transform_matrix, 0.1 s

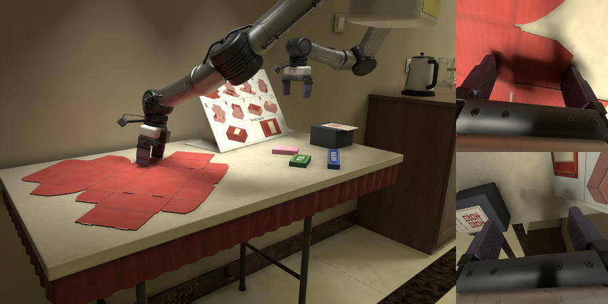R 365 -151 183, 0 0 -100, 97 -26 0, 94. L 567 425 19, 13 13 -98, 39 -92 -7, 94. Base. Camera -270 1159 338, 57 -78 -27, -80 -59 1
right matrix: 0.256 0.967 0.001 0.365 0.967 -0.256 -0.001 -0.151 -0.001 0.002 -1.000 0.183; gripper: 0.094
left matrix: 0.913 0.388 0.130 0.567 0.372 -0.919 0.126 0.425 0.169 -0.066 -0.983 0.019; gripper: 0.094
base: 0.000 0.000 0.000

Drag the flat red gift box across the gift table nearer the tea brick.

right matrix: 0.256 0.967 0.001 0.365 0.967 -0.256 -0.001 -0.150 0.000 0.001 -1.000 0.183
left matrix: 0.912 0.390 0.128 0.562 0.372 -0.917 0.142 0.424 0.173 -0.082 -0.982 0.018
